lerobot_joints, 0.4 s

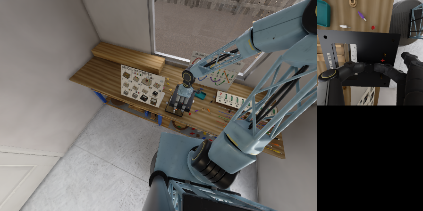R joints 27 31 49 133 -44 34 -112, 500 121 941, 0 0 -100, -98 19 0, 20, tips 0 -26 158, 30 95 176, 0 18 160, -30 94 176. Torso joints 529. Base. Camera 5 217 1663, 48 10 -87, 20 -98 0
{"j1.pos": 27.2, "j2.pos": 30.6, "j3.pos": 49.4, "j4.pos": 133.5, "j5.pos": -43.9, "j6.pos": 33.8, "j7.pos": -112.5, "grip.pos": 13, "thumb_x.pos": 0.0, "thumb_y.pos": -25.6, "thumb_z.pos": 157.7, "index_x.pos": 30.3, "index_y.pos": 94.7, "index_z.pos": 176.0, "middle_x.pos": 0.0, "middle_y.pos": 17.9, "middle_z.pos": 159.8, "ring_x.pos": -30.3, "ring_y.pos": 94.1, "ring_z.pos": 176.4, "t1.pos": 529.2, "forward.pos": 0.0, "left.pos": 0.0, "turn_left.pos": 0.0}

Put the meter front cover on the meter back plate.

{"j1.pos": 17.0, "j2.pos": 35.9, "j3.pos": 41.7, "j4.pos": 131.6, "j5.pos": -50.7, "j6.pos": 30.3, "j7.pos": -103.1, "grip.pos": 4, "thumb_x.pos": 0.0, "thumb_y.pos": -14.6, "thumb_z.pos": 152.2, "index_x.pos": 30.3, "index_y.pos": 94.8, "index_z.pos": 175.9, "middle_x.pos": 0.0, "middle_y.pos": -0.2, "middle_z.pos": 149.9, "ring_x.pos": -30.3, "ring_y.pos": 94.0, "ring_z.pos": 176.4, "t1.pos": 529.3, "forward.pos": 0.1, "left.pos": 0.0, "turn_left.pos": 0.0}
